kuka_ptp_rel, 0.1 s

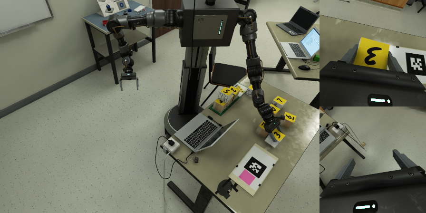R joints -55 88 -36 109 52 -9 -109, 274 -565 200, 76 4 -64, 5 -100 0, 110. L joints 27 17 -24 54 22 -45 -139, 675 455 104, 58 47 -67, 63 -78 0, 78. Torso joints 922. Base. Camera 1428 -369 1259, -67 2 -74, 3 100 0

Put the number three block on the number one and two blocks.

R: PTP_REL {A1 -0.02, A2 0.04, A3 -0.01, A4 -0.01, A5 0.03, A6 0.01, A7 0.05}
L: PTP_REL {A1 -0.61, A2 0.38, A3 0.98, A4 3.66, A5 0.78, A6 -2.62, A7 -2.10}
L: GRIP(71.8)
